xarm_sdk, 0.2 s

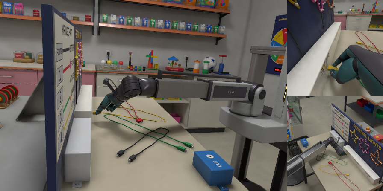R 891 21 53, 62 -13 -77, -21 -98 0, 0, tips 15 40 121, 16 62 122, 7 32 70, -8 29 64, -17 31 57. Base. Camera 995 972 363, -31 -92 -23, -95 30 7
arm.set_servo_cartesian([890.8, 20.6, 53.4, -179.9, -39.3, -12.1])
arm.set_gripper_position(0)
arm.move_thumb(14.8, 39.9, 121.0)
arm.move_index(15.8, 61.9, 122.1)
arm.move_middle(7.0, 32.4, 70.2)
arm.move_ring(-8.1, 29.2, 64.1)
arm.move_little(-17.3, 30.9, 56.8)
base.move(0.0, 0.0, 0.0)

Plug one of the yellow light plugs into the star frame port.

arm.set_servo_cartesian([900.2, 20.4, 50.9, -180.0, -39.3, -13.0])
arm.move_thumb(22.8, 73.9, 100.0)
arm.move_index(23.9, 22.7, 102.0)
arm.move_middle(6.9, 32.3, 70.0)
arm.move_ring(-8.7, 29.4, 62.6)
arm.move_little(-16.9, 31.0, 57.8)
base.move(0.1, 0.0, 0.0)
